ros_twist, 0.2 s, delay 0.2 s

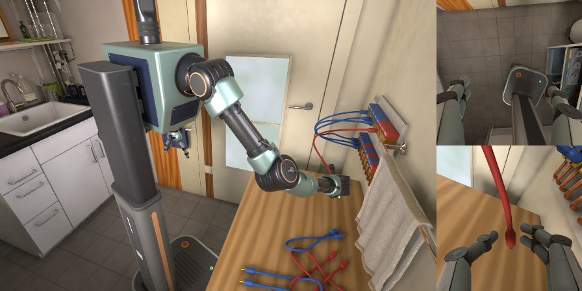R 555 -528 857, 79 19 -58, 48 -78 41, 36, tips 0 -27 145, 12 26 147, -12 26 147. L 273 254 838, 0 0 -100, 25 -97 0, 126, tips 0 75 145, 12 -74 147, -12 -74 147. Base. Camera -367 -660 1523, 64 58 -51, 67 -75 -2

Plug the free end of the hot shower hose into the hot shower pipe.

right_twist: {linear: {x: -0.005, y: -0.006, z: 0.006}, angular: {x: -0.03, y: -0.05, z: 0.05}}
right_gripper: {position: 0.025}
right_thumb: {thumb_x: 0.000, thumb_y: 0.000, thumb_z: 0.000}
right_index: {index_x: 0.000, index_y: 0.000, index_z: 0.000}
right_middle: {middle_x: 0.000, middle_y: 0.000, middle_z: 0.000}
left_twist: {linear: {x: 0.000, y: 0.000, z: 0.000}, angular: {x: 0.00, y: 0.00, z: 0.00}}
left_gripper: {position: 0.126}
left_thumb: {thumb_x: 0.000, thumb_y: 0.000, thumb_z: 0.000}
left_index: {index_x: 0.000, index_y: 0.000, index_z: 0.000}
left_middle: {middle_x: 0.000, middle_y: 0.000, middle_z: 0.000}
cmd_vel: {linear: {x: 0.000, y: 0.000}, angular: {z: 0.00}}
